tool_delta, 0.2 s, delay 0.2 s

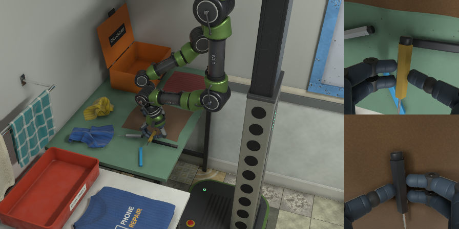R -92 1396 1809, -10 99 4, -93 -10 34, 12, tips 0 -16 129, 12 14 130, -12 14 130. L -86 1348 1593, -19 98 8, 92 21 -33, 12, tips 0 15 128, 12 -14 130, -12 -14 130. Base. Camera 1401, 1 60 80, 100 -1 0

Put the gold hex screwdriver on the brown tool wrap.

R500500501500500500505t500497500i500503500m500503500 L500500500500500500488t500498499i500503499m500502499 B500500500
